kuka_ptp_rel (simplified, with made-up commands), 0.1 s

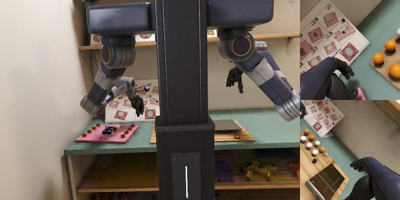R joints 88 44 -62 123 59 -86 -5, 418 -310 255, 14 3 -99, 96 26 14, 96, tips 15 -12 123, 21 106 124, 4 106 125, -13 107 122, -28 104 102. L joints 43 46 -66 77 37 -60 8, 603 205 93, 1 0 -100, -97 24 -1, 30, tips 15 -24 125, 23 -69 126, 6 -69 125, -10 -40 66, -22 -39 60. Torso joints 621. Base. Camera -778 53 460, 98 6 -20, 5 -100 -6

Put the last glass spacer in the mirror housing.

R: PTP_REL {A1 -0.08, A2 0.13, A3 0.12, A4 0.00, A5 0.10, A6 -0.06, A7 0.09}
L: PTP_REL {A1 -3.36, A2 0.61, A3 -0.08, A4 -0.61, A5 -0.89, A6 -0.14, A7 2.35}
